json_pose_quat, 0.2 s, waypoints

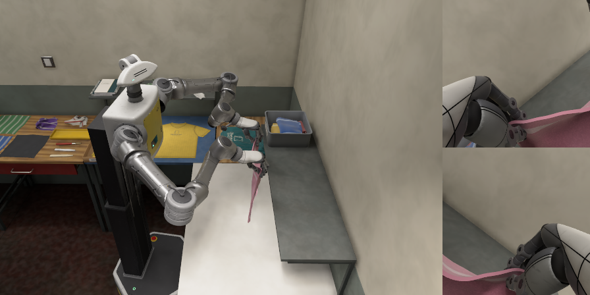R 637 -110 491, 33 8 -94, 92 20 34, 0, tips 18 46 133, 28 57 136, 6 59 136, -11 51 132. L 602 105 492, 35 1 -94, -94 -2 -35, 0, tips 18 -47 133, 31 -56 136, 7 -56 136, -11 -51 131. Base. Camera 649 -1256 1485, -13 79 -61, 99 16 0
{"right": {"position": [0.637, -0.110, 0.491], "rotation": [0.106, 0.619, 0.766, 0.136], "gripper": 0.000, "thumb": [0.018, 0.046, 0.133], "index": [0.028, 0.057, 0.136], "middle": [0.006, 0.059, 0.136], "ring": [-0.011, 0.051, 0.132]}, "left": {"position": [0.602, 0.105, 0.492], "rotation": [0.128, -0.702, 0.690, -0.125], "gripper": 0.000, "thumb": [0.018, -0.047, 0.133], "index": [0.031, -0.056, 0.136], "middle": [0.007, -0.056, 0.136], "ring": [-0.011, -0.051, 0.131]}, "base": [0.000, 0.000, 0.000]}

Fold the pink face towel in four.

{"right": {"thumb": [0.021, 0.074, 0.119], "index": [0.021, 0.040, 0.127], "middle": [0.006, 0.048, 0.131]}, "left": {"position": [0.602, 0.104, 0.492], "thumb": [0.021, -0.076, 0.118], "index": [0.020, -0.038, 0.127], "middle": [0.005, -0.046, 0.130]}}
